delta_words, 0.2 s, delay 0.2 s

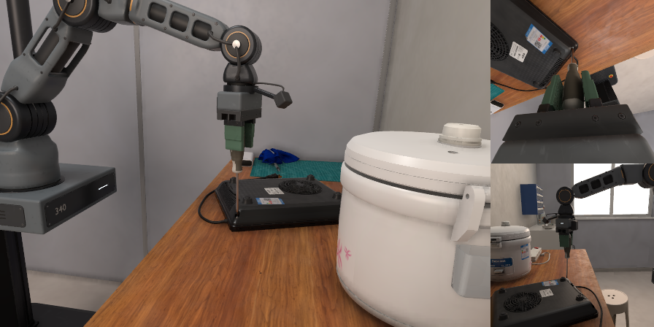R -7 117 654, 1 100 1, -46 2 -89, 32. Camera 313, 1 24 97, 100 -4 0

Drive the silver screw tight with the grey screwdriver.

R down 5 cw 24 close 32
